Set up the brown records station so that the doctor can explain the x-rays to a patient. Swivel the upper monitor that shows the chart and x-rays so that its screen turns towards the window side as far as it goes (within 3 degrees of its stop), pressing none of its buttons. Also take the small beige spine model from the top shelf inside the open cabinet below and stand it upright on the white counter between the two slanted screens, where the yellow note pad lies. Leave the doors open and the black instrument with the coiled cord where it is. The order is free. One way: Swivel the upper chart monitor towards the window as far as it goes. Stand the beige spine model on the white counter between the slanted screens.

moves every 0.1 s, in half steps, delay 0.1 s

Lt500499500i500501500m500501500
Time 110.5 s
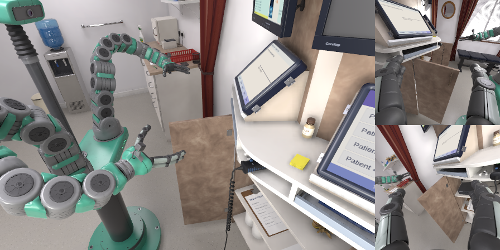C533 R472602381557507582574538445126t500425646i512574647m488574647e379563330 L474602543543507410410495456126t500575645i512426647m488426647e392565591

L507496487502498499500t500494500i500506500m500506500
L519492465504496499500t500488500i500512500m500512500
L530484444506494501500t500489500i500512500m500512500
L538478425507494499500t500490500i500511500m500511500
L546474416507492499500t500493500i500511500m500511500
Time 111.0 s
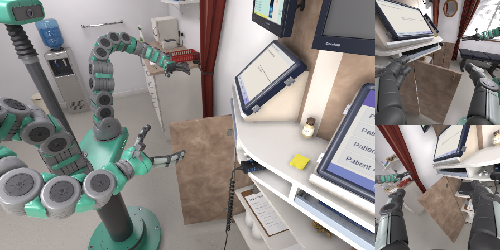C533 R472602381557507582574538445126t500425646i512574647m488574647e379563330 L479600535546509412412496453107t500563646i512439647m488439647e392562587

L550472411507490499500t500495500i500511500m500511500
L550468411507490499500t500495500i500511500m500511500
L551468409507490502500t500494500i500511500m500511500
L551466409506490501500t500492500i500511500m500511500
L550462411506488501500t500491500i500512500m500512500e524466433
